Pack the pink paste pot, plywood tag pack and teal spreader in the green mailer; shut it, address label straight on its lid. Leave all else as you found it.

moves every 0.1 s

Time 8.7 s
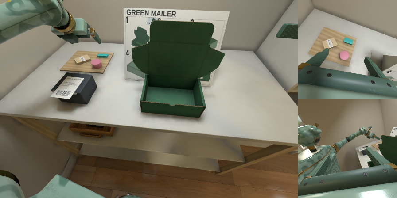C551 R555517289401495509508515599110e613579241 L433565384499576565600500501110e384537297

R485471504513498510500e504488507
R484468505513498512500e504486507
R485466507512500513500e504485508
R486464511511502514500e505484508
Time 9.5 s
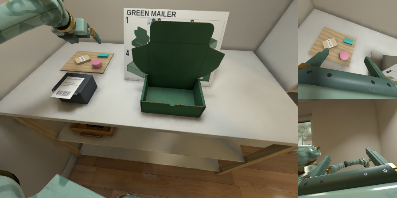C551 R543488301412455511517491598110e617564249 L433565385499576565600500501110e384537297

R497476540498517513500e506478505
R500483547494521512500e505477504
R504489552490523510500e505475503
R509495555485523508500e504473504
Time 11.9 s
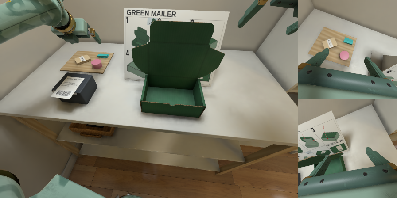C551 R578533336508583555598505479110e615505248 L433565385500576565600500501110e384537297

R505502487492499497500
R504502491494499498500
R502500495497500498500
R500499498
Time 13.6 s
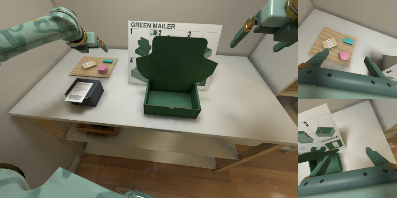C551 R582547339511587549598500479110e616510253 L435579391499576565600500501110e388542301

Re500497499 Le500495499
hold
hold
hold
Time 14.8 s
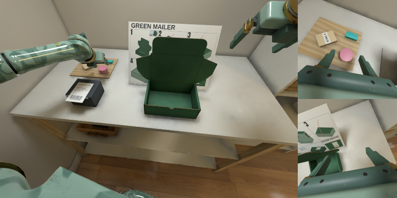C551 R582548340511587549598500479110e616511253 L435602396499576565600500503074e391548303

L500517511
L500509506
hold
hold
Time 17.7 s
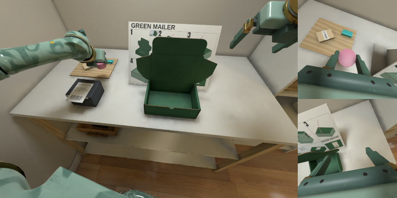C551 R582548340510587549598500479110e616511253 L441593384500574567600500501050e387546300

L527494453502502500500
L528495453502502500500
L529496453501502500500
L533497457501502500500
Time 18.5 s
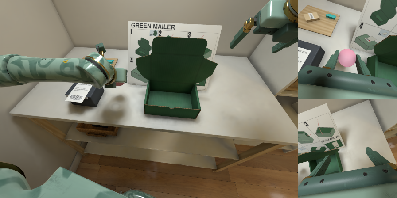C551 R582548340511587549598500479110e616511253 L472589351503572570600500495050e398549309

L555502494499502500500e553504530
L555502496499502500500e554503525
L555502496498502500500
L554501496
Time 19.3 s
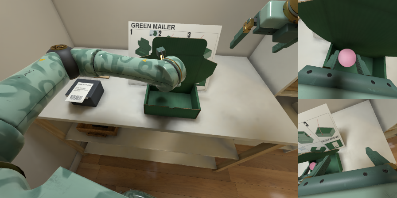C551 R582548340511587549598500479110e616511253 L520592348505575566600501491050e446551324

L551501496499502500500
L541501497
L529500498
L515500499500501499500
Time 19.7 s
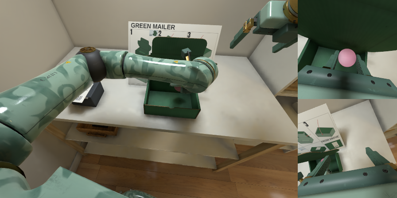C551 R582548340511587549598500479110e616511253 L538593346506576565599501490050e463551321

hold
hold
hold
L500499499
hold
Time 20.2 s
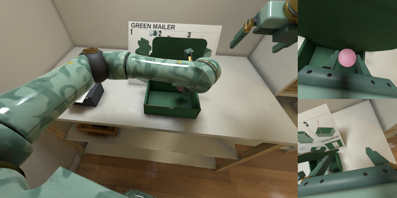C551 R582548340511587549598500479110e616511253 L539593346507576565599501489050e464552321

L501505501
L502517503
L503527503499501499500
L503531503
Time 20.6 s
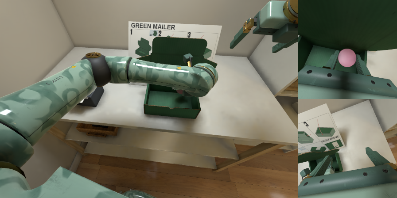C551 R582548340511587549598500479110e616511253 L541600347507576564599500489050e465556320

L501529502500501500500
L500524500
L499518499
L499513499
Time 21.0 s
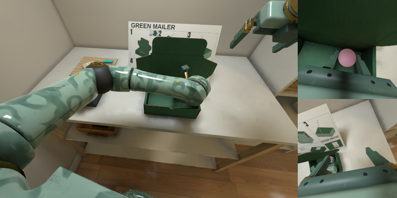C551 R582548340511587549598500479110e616511253 L541611348508576564599500488050e465561318

L500508499
L500503500
hold
hold
hold
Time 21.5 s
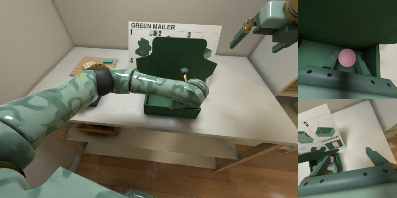C551 R582548340511587549598500479110e616511253 L541613348508576564599500488050e465562318

L500500500500500500516
hold
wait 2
L499499499
hold
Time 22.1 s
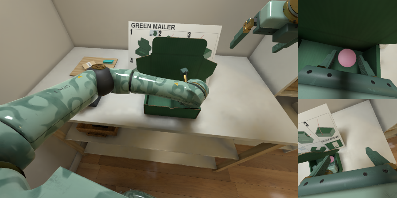C551 R582548340511587549598500479110e616511253 L541613348508576564599500488066e465562318

L499491498
L499476495
L498463493
L495455492
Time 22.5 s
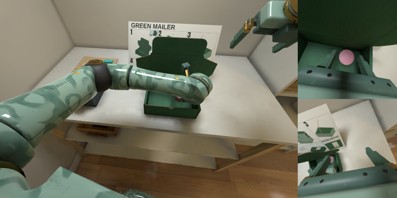C551 R582548340510587549598500479110e616511253 L540604346508576564599500488066e464558320

L483458493500498500500
L467468497500495500500
L453481501500493500500
L446492503499492500500
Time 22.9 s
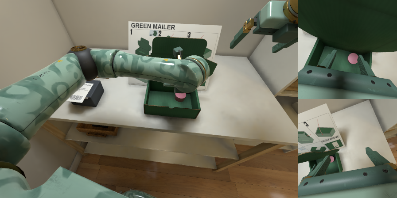C551 R582548340510587549598500479110e616511253 L528590345505576565600499493066e454551323

L443497505499492501500
L443499505500492501500
L442500505500492501500
L442500505500492501500
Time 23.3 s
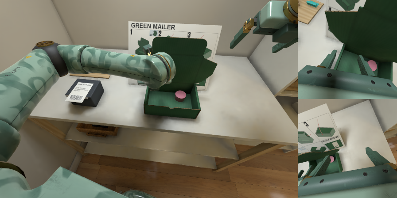C551 R582548340510587549598500479110e616511253 L503590347498576565600499504066e433548324

L442500505500491501500
L442500505500491501500
L442500505499492500500
L442500507499492500500
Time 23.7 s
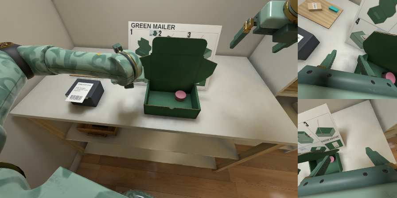C551 R582548340510587549598500479110e616511253 L481590349491576564599499515066e411547317

L444501512500491501500
L448504519499491501500
L453506527499492500500
L457507534499492500500
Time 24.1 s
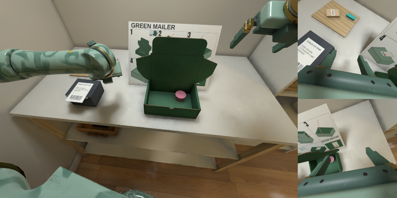C551 R582548340510587549598500479110e616511253 L456591358482577561596500528066e395546307

L461508538499491500500
L464509540499491499500
L465509542499492499500
L465509541499493500500
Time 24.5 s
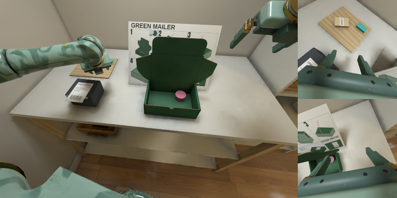C551 R582548340511587549598500479110e616511253 L439596376475579557591500541066e392547305

L466509541499492500500
L466508541500492499500
L466508541500492499500
L467509541500492499500
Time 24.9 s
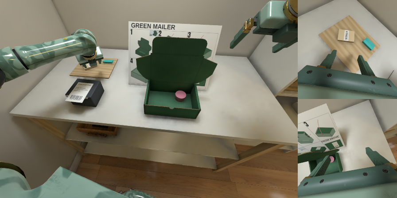C551 R582548340511587549598500479110e616511253 L424600394469580552586500552066e397549308

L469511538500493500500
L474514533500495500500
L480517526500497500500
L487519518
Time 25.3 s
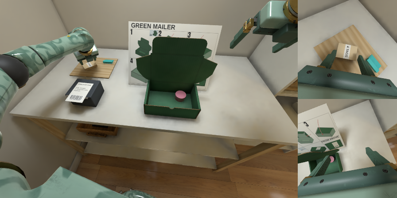C551 R582548340511587549598500479110e616511252 L412606409465581548581500559066e407552314

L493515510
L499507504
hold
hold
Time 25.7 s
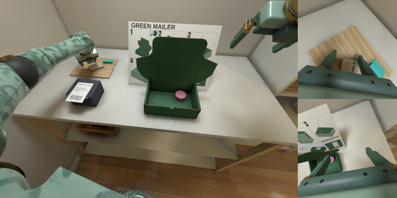C551 R582548340511587549598500479110e616511253 L410610412465580548581500559066e411554316

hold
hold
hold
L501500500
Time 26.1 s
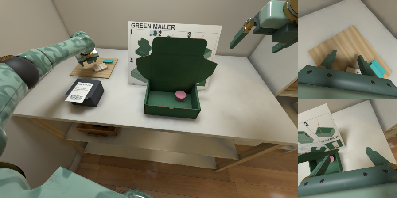C551 R582548340511587549598500479110e616511253 L410610412465580548581500559066e411554316

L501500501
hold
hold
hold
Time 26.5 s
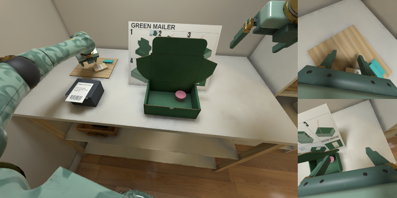C551 R582548340511587549598500479110e616511253 L410611412465580548581500559066e412554316

L503485494e490490497
L508469488
L511458484
L512455483
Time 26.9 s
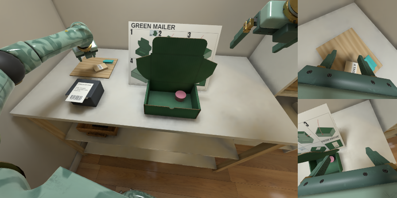C551 R582548340510587549598500479110e616511253 L414597407465580549581500558066e405549314

L511460485
L508471489
L504484494
hold
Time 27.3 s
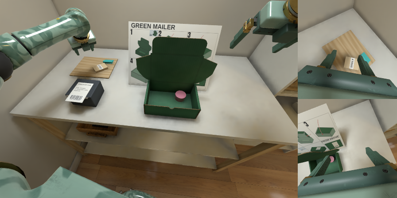C551 R582548340510587549598500479110e616511253 L417587403465580548581500558066e402545312

L500499499
hold
L502501499500500500532
L508512501
L516526503
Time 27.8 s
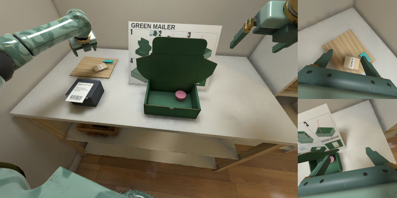C551 R582548340511587549598500479110e616511253 L418589403465580548581500559099e403545313

L521537504500501499500
L521543504500502499500
L517538503
L512528501
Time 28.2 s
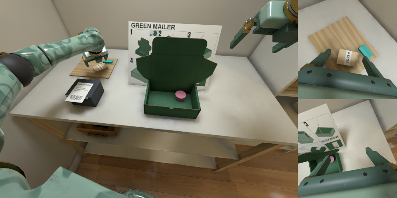C551 R582548340511587549598500479110e616511252 L427606405467581548582500557098e410552316

L506514500
L502504499500501500500
hold
hold
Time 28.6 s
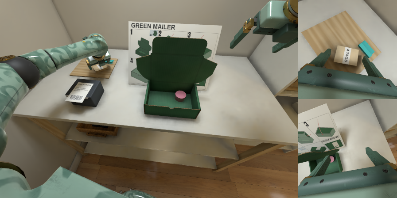C551 R582548340511587549598500479110e616511253 L428610405467581548582500557098e411554316

L500499500
hold
L499501501
L497506504
L497510504501500501500
L498511502
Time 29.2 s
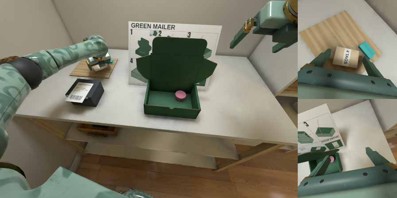C551 R582548340511587549598500479110e616511253 L427613406466580549582500557098e413555316

L500508500500500500500
hold
hold
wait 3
L499499499
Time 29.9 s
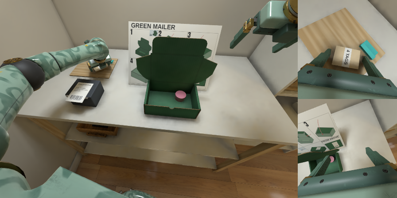C551 R582548340511587549598500479110e616511253 L427615407466581549582500557098e413556316

hold
hold
hold
L500499500500500500460
L500499500500500500460
